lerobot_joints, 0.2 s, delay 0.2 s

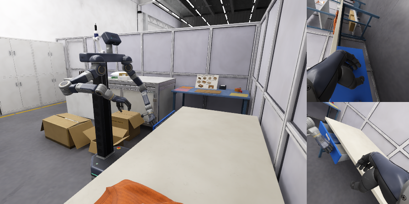R joints 102 64 -100 107 101 -50 -45, 406 -285 964, 14 24 -96, 75 60 26, 44, tips 15 17 124, 21 77 125, 4 76 125, -12 77 122, -27 79 109. L joints 48 36 -114 61 14 3 -18, 497 69 691, 60 1 -80, -20 97 -13, 27, tips 15 -26 124, 21 -68 125, 4 -68 125, -13 -68 121, -28 -70 109. Torso joints 639. Base. Camera 1167 -1269 1346, -44 86 -25, 89 46 1
{"right_j1.pos": 101.8, "right_j2.pos": 63.7, "right_j3.pos": -100.1, "right_j4.pos": 106.7, "right_j5.pos": 100.6, "right_j6.pos": -49.8, "right_j7.pos": -44.8, "right_grip.pos": 46, "right_thumb_x.pos": 15.2, "right_thumb_y.pos": 17.1, "right_thumb_z.pos": 124.5, "right_index_x.pos": 21.0, "right_index_y.pos": 76.5, "right_index_z.pos": 125.1, "right_middle_x.pos": 4.0, "right_middle_y.pos": 76.3, "right_middle_z.pos": 125.3, "right_ring_x.pos": -12.2, "right_ring_y.pos": 77.0, "right_ring_z.pos": 121.7, "right_little_x.pos": -27.3, "right_little_y.pos": 78.7, "right_little_z.pos": 109.3, "left_j1.pos": 48.4, "left_j2.pos": 35.5, "left_j3.pos": -114.0, "left_j4.pos": 60.9, "left_j5.pos": 14.5, "left_j6.pos": 3.4, "left_j7.pos": -18.5, "left_grip.pos": 28, "left_thumb_x.pos": 15.0, "left_thumb_y.pos": -25.8, "left_thumb_z.pos": 123.9, "left_index_x.pos": 21.2, "left_index_y.pos": -68.1, "left_index_z.pos": 125.0, "left_middle_x.pos": 4.4, "left_middle_y.pos": -68.1, "left_middle_z.pos": 124.9, "left_ring_x.pos": -12.9, "left_ring_y.pos": -68.0, "left_ring_z.pos": 121.5, "left_little_x.pos": -27.6, "left_little_y.pos": -70.0, "left_little_z.pos": 109.2, "t1.pos": 639.4, "forward.pos": 0.0, "left.pos": 0.0, "turn_left.pos": 0.0}

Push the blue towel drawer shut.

{"right_j1.pos": 101.8, "right_j2.pos": 63.7, "right_j3.pos": -100.1, "right_j4.pos": 106.7, "right_j5.pos": 100.6, "right_j6.pos": -49.8, "right_j7.pos": -44.8, "right_grip.pos": 46, "right_thumb_x.pos": 15.1, "right_thumb_y.pos": 16.4, "right_thumb_z.pos": 124.7, "right_index_x.pos": 21.0, "right_index_y.pos": 77.0, "right_index_z.pos": 125.0, "right_middle_x.pos": 4.0, "right_middle_y.pos": 76.3, "right_middle_z.pos": 125.2, "right_ring_x.pos": -12.2, "right_ring_y.pos": 77.1, "right_ring_z.pos": 121.7, "right_little_x.pos": -27.3, "right_little_y.pos": 78.8, "right_little_z.pos": 109.3, "left_j1.pos": 39.0, "left_j2.pos": 33.8, "left_j3.pos": -103.7, "left_j4.pos": 48.6, "left_j5.pos": 14.0, "left_j6.pos": 14.0, "left_j7.pos": -19.5, "left_grip.pos": 28, "left_thumb_x.pos": 14.9, "left_thumb_y.pos": -25.1, "left_thumb_z.pos": 123.9, "left_index_x.pos": 21.3, "left_index_y.pos": -68.0, "left_index_z.pos": 125.0, "left_middle_x.pos": 4.4, "left_middle_y.pos": -68.0, "left_middle_z.pos": 124.8, "left_ring_x.pos": -12.8, "left_ring_y.pos": -68.1, "left_ring_z.pos": 121.4, "left_little_x.pos": -31.6, "left_little_y.pos": -70.6, "left_little_z.pos": 109.4, "t1.pos": 639.4, "forward.pos": -0.1, "left.pos": -0.1, "turn_left.pos": 0.0}
